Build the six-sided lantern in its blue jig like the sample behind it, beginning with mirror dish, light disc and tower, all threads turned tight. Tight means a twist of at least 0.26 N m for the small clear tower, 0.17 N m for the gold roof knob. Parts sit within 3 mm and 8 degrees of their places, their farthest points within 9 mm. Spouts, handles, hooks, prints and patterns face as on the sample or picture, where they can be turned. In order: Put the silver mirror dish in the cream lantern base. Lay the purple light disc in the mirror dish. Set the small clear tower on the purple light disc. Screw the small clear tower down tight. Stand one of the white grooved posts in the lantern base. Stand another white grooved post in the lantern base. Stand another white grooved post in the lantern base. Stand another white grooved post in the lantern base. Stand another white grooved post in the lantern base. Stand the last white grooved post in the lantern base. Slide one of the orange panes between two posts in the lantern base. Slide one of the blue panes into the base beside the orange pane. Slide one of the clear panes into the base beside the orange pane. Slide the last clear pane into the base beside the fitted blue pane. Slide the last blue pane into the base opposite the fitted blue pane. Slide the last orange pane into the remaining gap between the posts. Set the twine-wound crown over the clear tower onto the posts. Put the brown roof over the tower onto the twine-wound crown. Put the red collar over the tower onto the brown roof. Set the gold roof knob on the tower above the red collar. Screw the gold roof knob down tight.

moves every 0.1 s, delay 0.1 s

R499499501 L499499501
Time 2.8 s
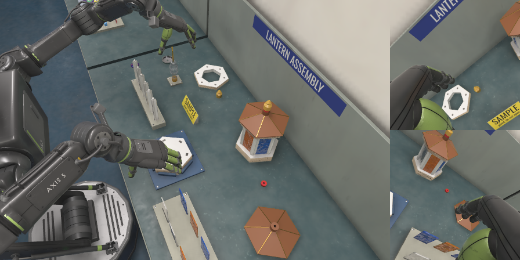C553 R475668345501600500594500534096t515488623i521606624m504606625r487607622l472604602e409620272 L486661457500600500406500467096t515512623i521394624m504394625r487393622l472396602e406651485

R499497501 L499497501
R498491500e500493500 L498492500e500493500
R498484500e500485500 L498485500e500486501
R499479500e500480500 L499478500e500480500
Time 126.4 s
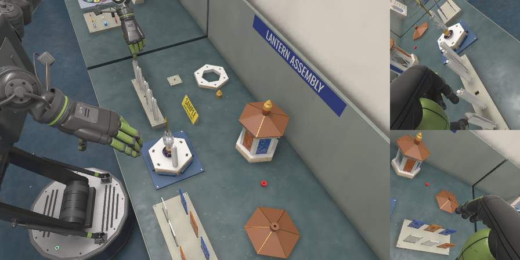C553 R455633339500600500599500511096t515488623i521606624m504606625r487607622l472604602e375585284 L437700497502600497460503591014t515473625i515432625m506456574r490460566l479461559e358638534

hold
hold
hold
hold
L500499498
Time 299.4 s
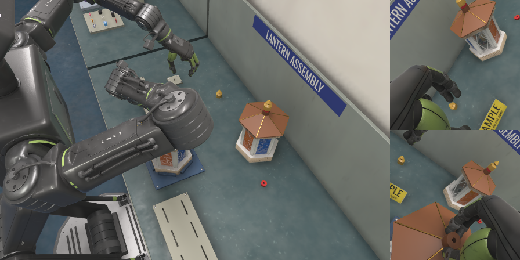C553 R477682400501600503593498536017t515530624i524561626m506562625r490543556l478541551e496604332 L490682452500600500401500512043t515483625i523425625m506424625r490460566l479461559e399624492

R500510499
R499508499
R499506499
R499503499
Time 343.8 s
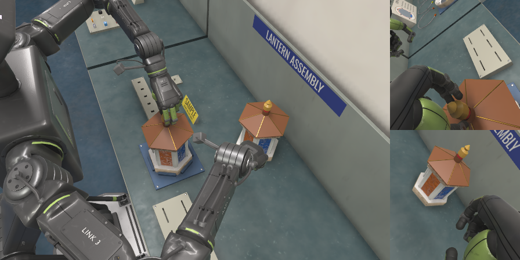C553 R534681353501600500558500581017t517524606i517569608m506543574r490540566l479539559e485624265 L477682398500600500444500583031t515476625i524430626m506430625r490460561l478460555e423621481

L500499500499463500500r500500502
L499499500500460500500r500500502l500501503
L499499500500457500500r500500502l500500502
L499499499500454499500r500500502
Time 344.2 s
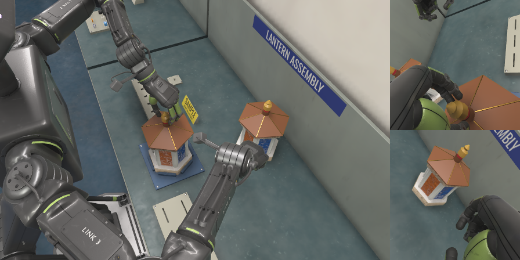C553 R534681353501600500559500581017t517524606i517569608m506543574r490540566l479539559e485624265 L477682398499600500409499541032t515477625i524430626m506430626r490460564l479461558e426620479

L499499499500452499500e535495468
L499499500500451500500
L499499501501450500500
L499499500501450501500e530491458
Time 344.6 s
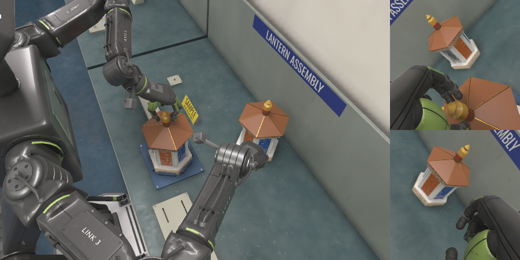C553 R534681353501600500559500581017t517524606i517569608m506543574r490540566l479539559e485624265 L477682398500600499404500471032t515477625i524430626m506430626r490460566l479461559e439619466

L499499500500451501500e523478454
L498499500500451501500e516472456
L498499500501451500500e511473459
L499499500501454500500e509486468
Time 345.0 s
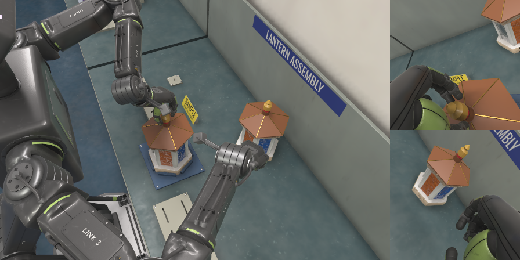C553 R534681353501600500559500581017t517524606i517569608m506543574r490540566l479539559e485624265 L477683398499600499449499414032t515477625i524430626m506430626r490460566l479461559e449612448

L499498500500462500500e509509485
L498499501500473500500
L498500502500487500500
hold
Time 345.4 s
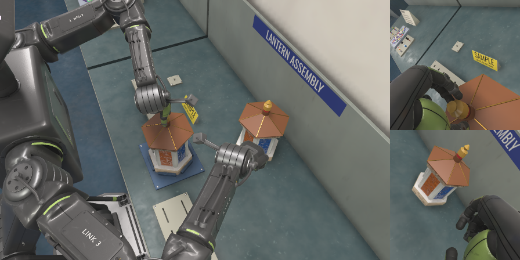C553 R534681353501600500559500581017t517524606i517569608m506543574r490540566l479539559e486624265 L477682398500600500505500400032t515477625i524430626m506430626r490460566l479461559e453612439

hold
hold
Lt500494500i500506500m500506500
hold
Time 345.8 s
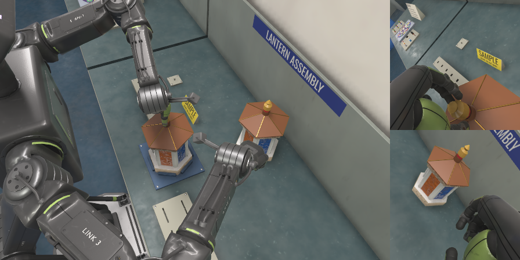C553 R534681353501600500558500581017t517524606i517569608m506543574r490540566l479539559e485624265 L477682398500600500507500400032t515477625i524430626m506430626r490460566l479461559e453612439

Lt501495499i500503499m500503499
L499499500499502500500t501487496i499507498m500506497r500500498l500500499
L498499500499513500500t501490497i499505498m500504498r500500497l501500497
L498499500500525500500t501487496i499507498m500506498e495490505
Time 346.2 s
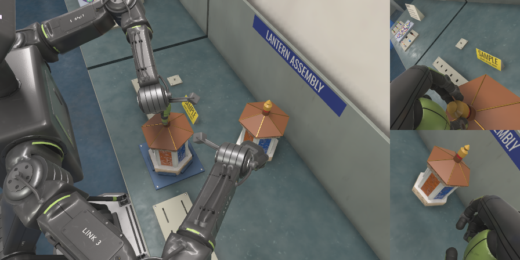C553 R534681353501600500559500581017t517524606i517569608m506543574r490540566l479539559e485624265 L477682398500600500506500400021t515471624i524434625m506435625r490460565l479461559e453612439

L498499501500536499500t501484495i499509497m500508497r500500497l501499497
L499499501500544499500t501484495i499510498r500500497
L499498501500548500500m500508497l500500498
L499498501500549500500r500500497l500500498e481492530
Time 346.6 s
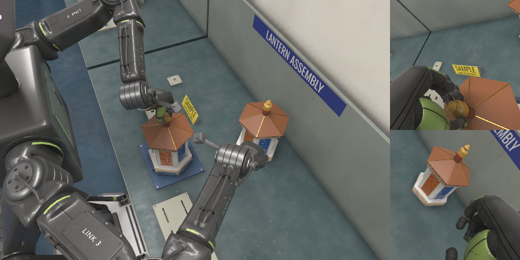C553 R534681353501600500558500581017t517524606i517569608m506543574r490540566l479539559e485624265 L477683398500600500456500410019t515469624i524435625m506435625r490460561l479460555e449608445

L499499500500549500500t502486496i498508498m499507498l500500498
L499499500500548500500t502487496i499506498m499506498r500499497l500499498
L499499500500548500500t502489497i499505498m500505498l500499498e470503540
L498499500500548500500t502491498m500504499
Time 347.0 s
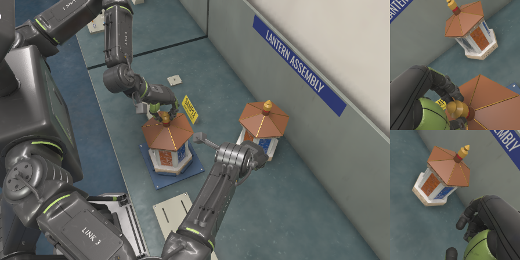C553 R534681353501600500558500581017t517524606i517569608m506543574r490540566l479539559e485624265 L477683398499600500407499464019t514470624i524435625m506436625r491460558l479460553e440607460

L498499500499548500500t502491498i499504499m500503499r499499499l500499499e467505534
L498499500499547500500i499505499m500504499
L498499500500540500500r499499499
L498499500500533500500r500498499
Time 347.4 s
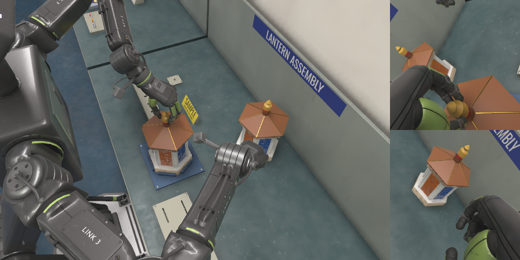C553 R534681353501600500559500581017t517524606i517569608m506543574r490540566l479539559e485624265 L477683398499600500406499535020t515470624i524434625m506435625r490458556l478459551e427608474

L498499500499530500500
L499499500499529499500t501492498
L499499499500529499500t501493498e500522509
L498499499500529500500i500504499m500503499e504539510
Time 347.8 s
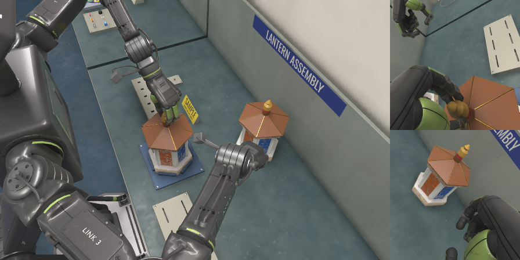C553 R534681353501600500559500581017t517524606i517569608m506543574r490540566l479539559e485624265 L477682399499600500432500573020t515470624i523435625m506435625r490457556l478458551e423608477

L498499500500532500500t500492498m500502499e507550508
L498499501500538500500e513548500
L498499500500543500500
L498499499500539500500
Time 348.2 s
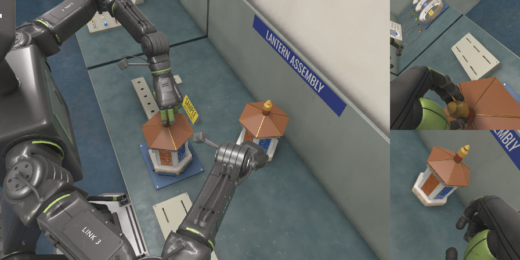C553 R534681353501600500559500581017t517524606i517569608m506543574r490540566l479539559e485624265 L478682399500600500475500597020t515470624i524435625m506435625r490457556l478458551e426627480

L498499500499530500500
L498499500500517500500
hold
hold
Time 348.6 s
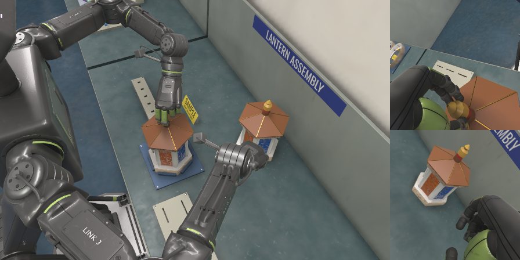C553 R534681353501600500558500581017t517524606i517569608m506543574r490540566l479539559e485624265 L478682398499600499519501598020t516471624i524435625m506435625r490457556l478458551e433633475

Lt499494498i499503499
L498499500500497499500t500498500i500501500m500501500
L498499500500487499500t500501500i500499500m500499500
L498499500500476500500t500503500i500496500m500496500e486491511
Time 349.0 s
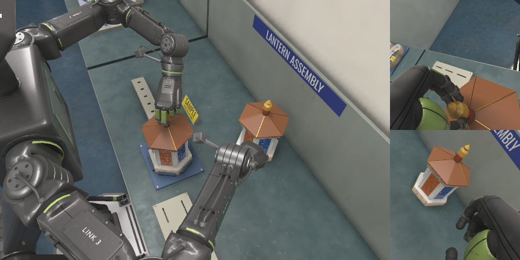C553 R534681353501600500559500581017t517524606i517569608m506543574r490540566l479539559e485624265 L478682398500600499518501598021t516471624i524435625m506435625r490457556l478458551e432633475

L498500501501465500500t500503500i500495500m500495500
L499499501501458500500e481473511
L499498500499459499500t500502500r500501502l500501502
L499498500499464499500r500502506l501503503e490471501
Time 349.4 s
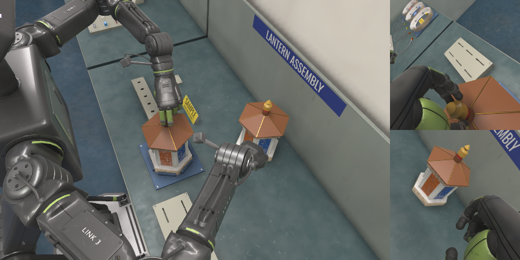C553 R534681353501600500559500581017t517524606i517569608m506543574r490540566l479539559e485624265 L477682398499600500469499595029t515475624i524430625m506431625r490457556l478458551e425626480

L498499500500467500500r500501504l501502505e496482499
L498500500500466501500t500501500r500503504l500501503e501505501
L499500500500464500500r500502504l500500502e507516499
L500499501500462499500m501499500l500500502
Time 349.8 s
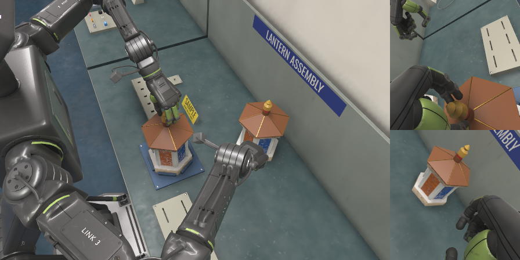C553 R534681353501600500559500581017t517524606i517569608m506543574r490540566l479539559e485624265 L477683398499600500426499567031t515476624i524430625m506430625r490459561l479461556e423620481

L500498500500457500500
L499498499500453500500r500500502l501500502
L499499499500451500500
L500499499500451500500r500499501l500500502e537496462
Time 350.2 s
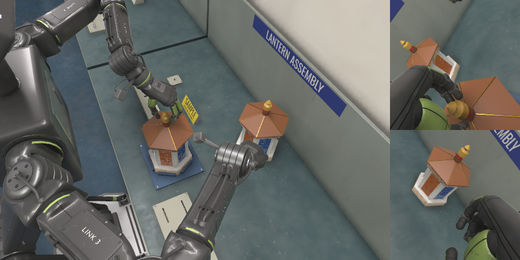C553 R534681353501600500558500581017t517524606i517569608m506543574r490540566l479539559e485624265 L477682398499600500400499510032t515476624i524430625m507429625r490461565l479461558e432622475

L499499500501451500500r500499501e535493459
L498499500501451500500l500500501e530485456
L498499500500451500500e523477455
L498499500500450501500e517469453
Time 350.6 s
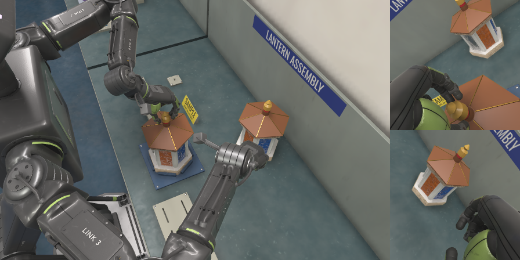C553 R534681353501600500559500581017t517524606i517569608m506543574r490540566l479539559e485624265 L477683398500600499420499440032t515476624i524430625m507429625r490460566l478461560e446619458

L499499500501451501500e511468456
L499498500500454500500e508481466
L499499500500461500500e509509485
L499499501500471500500e510527497
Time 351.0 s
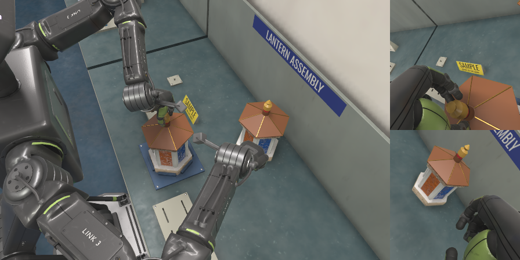C553 R534681353501600500559500581017t517524606i517569608m506543574r490540566l479539559e485624265 L477682398500600499481499402032t515476624i524430625m507429625r490460566l479461560e451607440

L498500502500486500500
L498500502500496500500
hold
hold
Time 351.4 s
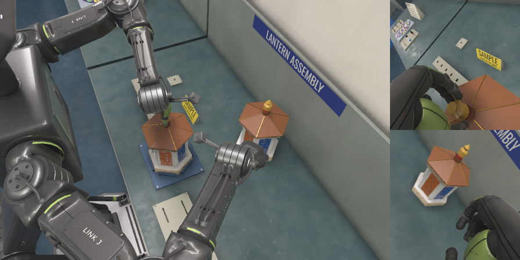C553 R534681353501600499558500581017t517524606i517569608m506543574r490540566l479539559e486624265 L478683398500600500508500400032t515476624i524430625m507429625r490460566l479461560e453614440

L499499500500501500500t500495500i500504500m500505500
hold
Li500504500m500505500
L498499501500503500500t500497499m500501499
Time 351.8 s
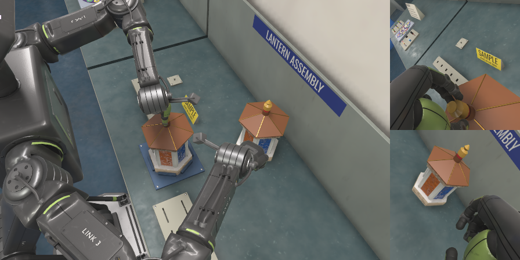C553 R534681353501600500559500581017t517524606i517569608m506543574r490540566l479539559e485624265 L477683398500600500507500400025t515473624i524433625m507433625r490460566l479461560e453614440

L498499500500513500500t501489497i499505499m499505498r500500498l500499498e497492502
L498499500500525500500t502480493i498509497m499508496r500500497l501500497
L498498501500536499500t502479493i498510496m499509496l501500497
L499498501500544499500t500481494i499512497m500510497r500500497l501499497
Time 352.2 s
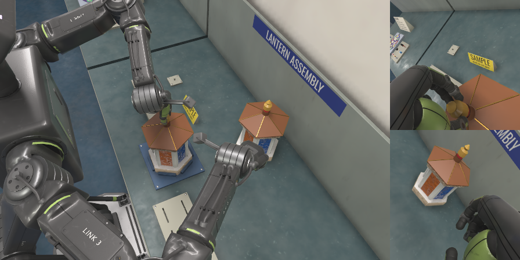C553 R534681353501600500558500581017t517524606i517569608m506543574r490540566l479539559e485624265 L477683398499600500487500401020t516469623i523434625m506435624r490460564l479461558e452612441

L499498501500548500500t499481494i499512497r500500497l501500498e485490525
L499498501500549500500t499480493r500500497l500500498
L499498500500548500500t499482494i499510497m500507497r500500497l500500498
L499499500500549500500t498486496i499508498m500506498l500500498e473499539
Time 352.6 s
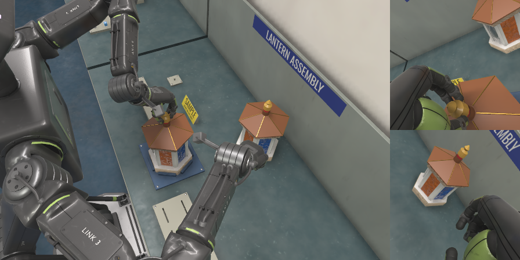C553 R534681353501600500558500581017t517524606i517569608m506543574r490540566l479539559e486624265 L477683398499600500426500433019t517469624i524435625m506436625r490460561l479461555e446608452

L499499500499549500500t497488496i499506498m500504498r500499497l500499498
L498498500499549500500t496490497m501503499l500499498e465504540
L498499500500548500500t495491497
L499499500500547499500r499499499l500499499
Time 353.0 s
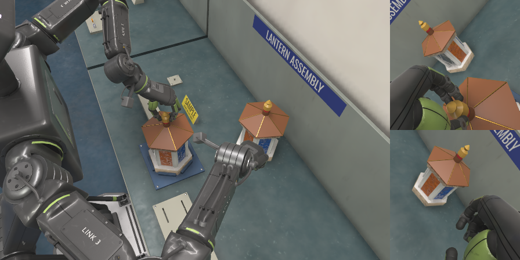C553 R534681353501600500558500581017t517524606i517569608m506543574r490540566l479539559e485624265 L477683398499600500400499500019t518469624i523434625m505436624r491459558l479460552e433609469

L498499500499541500500t494490497r499499499e478499516
L498499500499534500500t494488496i500507498m500504498
L498499500500532500500t493487496i499508498m500505498r500499499
L499498500500531499500
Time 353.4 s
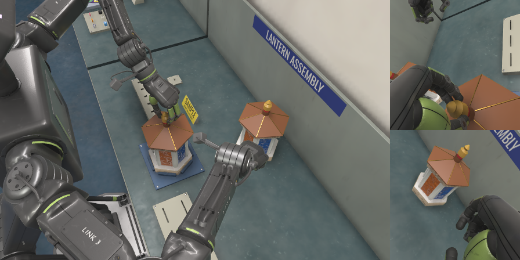C553 R534681353501600500559500581017t517524606i517569608m506543574r490540566l479539559e485624265 L477683398499600500418499557019t518469624i523435625m506436625r490458557l478459551e424609477

L499499500499531499500i499508498m501506498r500499499e500527509
L499499500499531500500t492488496m501505498e504545511
L499499500500534500500e509553506
L499499500500541500500t491489496i499506498m501504499e515546497
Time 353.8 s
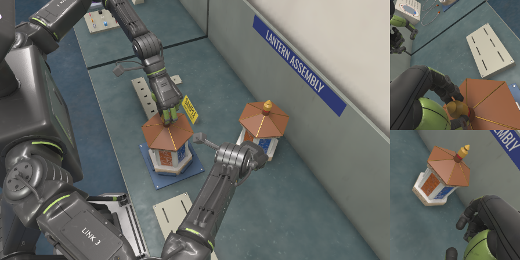C553 R534681353501600500559500581017t517524606i517569608m506543574r490540566l479539559e485624265 L477682399500600499451500587019t519469624i524435625m505436624r490457556l478459551e423618480

L497499499500543500500m501503499
L497499499500538500500t493490497m501503499
L496499499500529500500m501502499
L496499500500515500500t500492498i500508498
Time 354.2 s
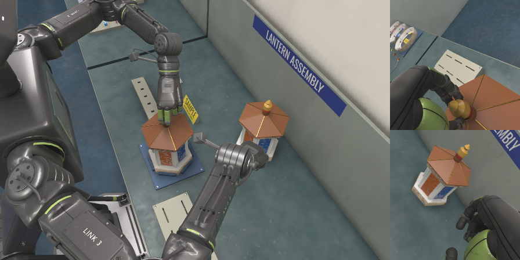C553 R534681353501600500559500581017t517524606i517569608m506543574r490540566l479539559e485625265 L478682398500600499506501600018t511469623i523434625m506438624r490457556l478458551e431633477

Lt502492498m500499500
Lt503491498m500501500
L496500501501501500500
Lt502495499i499504499m500501500
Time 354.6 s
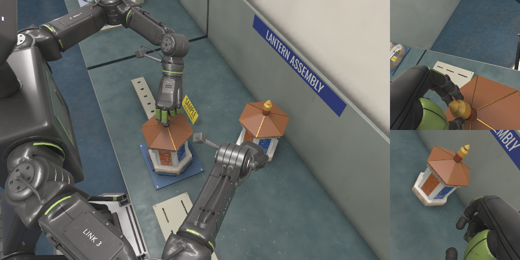C553 R534681353501600500559500581017t517524606i517569608m506543574r490540566l479539559e485625265 L478682398500600499519501598018t510469623i524434625m506437624r490457556l478458551e433634475

Lt500499500i500501500m500500499
L496500500501495500500t500502500i500498500m500498500
L496500500501484500500t500503500i500496500m500495500
L497500501501473500500t501503500i500496500e485490512
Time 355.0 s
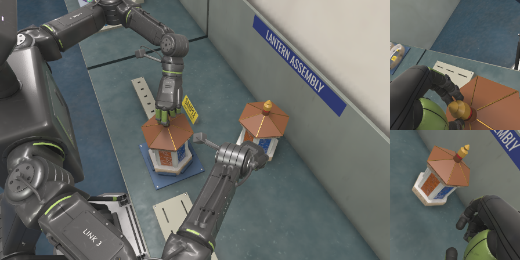C553 R534681353501600500559500581017t517524606i517569608m506543574r490540566l479539559e485625265 L478682398500600499517501599021t509471624i524434625m506437624r490457556l478458551e432634475

L498500502501463500500i500499500
L499499501500458499500e481467510
L498500499499462499500t502502500i500501500m500498500r500500503l500500502e486455502
L498497499499468499500t503502500i500499500m500498500l500500503e492456495
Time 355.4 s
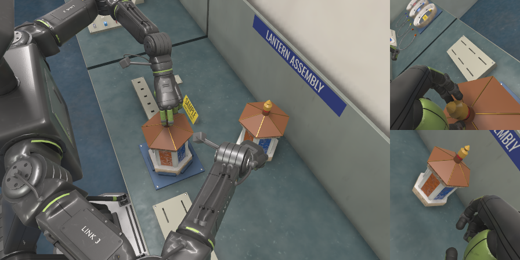C553 R534681353501600500558500581017t517524606i517569608m506543574r490540566l479539559e485624265 L478683399500600500466500594027t510474624i524431625m506433624r490457556l478458551e425625480

L498497499500470500500t503502500m500498501r500501503l500501502
L498500500500470501500t503502500r500503504l501502505
L499500501500469501500t502501501m500499501r500502504
L499499501500468500500l500500503
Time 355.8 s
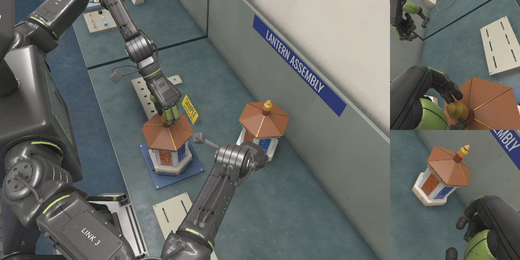C553 R534681353501600500559500581017t517524606i517569608m506543574r490540566l479539559e485624265 L477683398499600500427500568031t513476624i524430625m506430625r490459560l478460555e423611478

L499498500500463499500r500500502l500500502
L499499499500458499500r500500502
L500499499500455500500r500500502e529495475
L499499499500453500500r500500502l500500501
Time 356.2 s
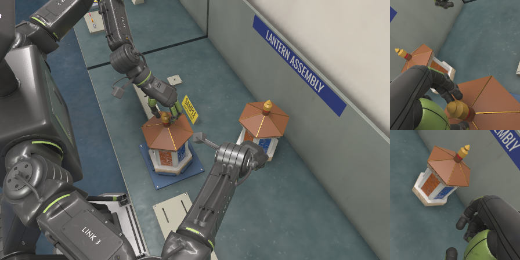C553 R534681353501600500558500581017t517524606i517569608m506543574r490540566l479539559e485624265 L477683398500600500402500520031t514476624i524430625m506430625r490460564l478460558e429611473

L499499499500452500500
L499500500500452500500e531498460
L498499500500457500500
L498499500500465500500
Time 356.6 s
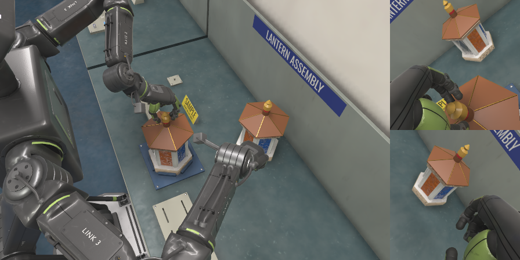C553 R534681353501600500559500581017t517524606i517569608m506543574r490540566l479539559e485624265 L477683398500600499413500451031t514476625i524430625m506430625r490460566l478460559e443609458

L498500501500479501500
L498499501500492501500
hold
hold
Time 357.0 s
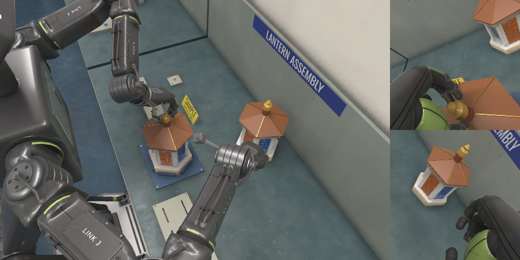C553 R534681353501600500559500581017t517524606i517569608m506543574r490540566l479539559e486624265 L477683398500600499434499424031t514476625i524430625m506430625r490460566l478460559e447610451

L499500500t501497500i500501500m500502500
L499500501t501494500i500509500m500505500
L499500501
Lt500495500i500504500m500505500
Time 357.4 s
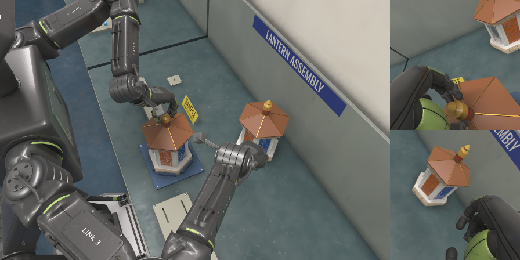C553 R534681353501600500558500581017t517524606i517569608m506543574r490540566l479539559e485624265 L477683398500600499434499425026t515474625i524433625m506432625r490460566l478460559e447610450

Lt500501500i499498500m500502500
L498500500500503500500t501485495i498508497m500507497r500500499l501500499
L498500500500513500500t503471489i498516495m499513494r500500497l501500497
L498499500500524500500e489495515
